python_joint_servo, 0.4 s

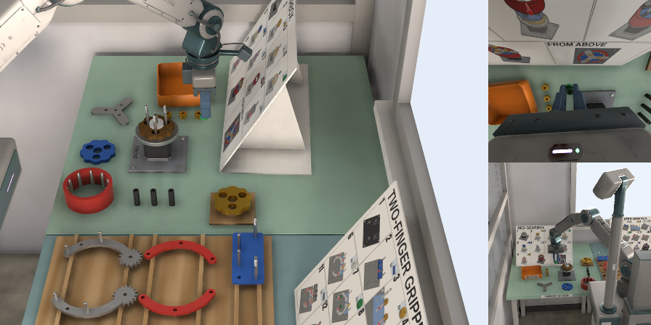R joints -38 53 3 78 -4 49 39, 529 398 66, 1 0 -100, 7 -100 0, 12. Torso joints 497. Base. Camera 631 -1023 1104, -1 77 -64, 100 1 0
arm.servo_j([-0.670, 0.924, 0.058, 1.363, -0.068, 0.853, 0.684])
arm.gripper.move(0.012)
torso.move(0.497)
base.move(0.000, 0.000, 0.000)

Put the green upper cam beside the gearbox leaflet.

arm.servo_j([-0.675, 0.996, 0.045, 1.349, -0.053, 0.785, 0.724])
arm.gripper.move(0.008)
